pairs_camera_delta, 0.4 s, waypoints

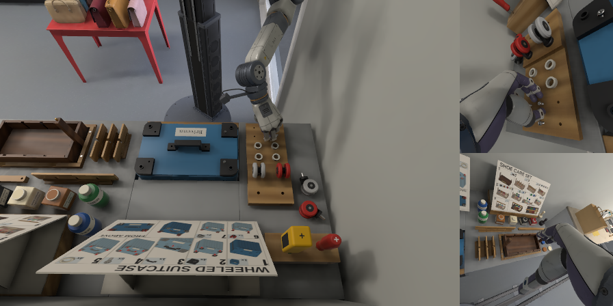R -434 -375 498, -1 49 87, -63 68 -38, 96, tips 15 -12 123, 21 106 124, 4 106 125, -13 107 122, -28 104 102. L 127 -70 831, 18 40 90, -41 -80 44, 19, tips 15 -30 124, 24 -64 125, 7 -64 126, -10 -40 66, -22 -39 60. Base. Camera 723, 1 -49 -87

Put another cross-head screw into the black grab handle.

R: position x=+0 y=-1 z=+0 | L: position x=+0 y=+2 z=+3 rotation rx=-0.2 ry=-0.4 rz=+0.2 grip=+1 thumb thumb_x=+0 thumb_y=+0 thumb_z=+0 index index_x=+0 index_y=+0 index_z=+0 middle middle_x=+0 middle_y=+0 middle_z=-1 ring ring_x=+0 ring_y=+0 ring_z=+0 little little_x=+0 little_y=+0 little_z=+0 | base forward=+0 left=+0 turn_left=+0.0
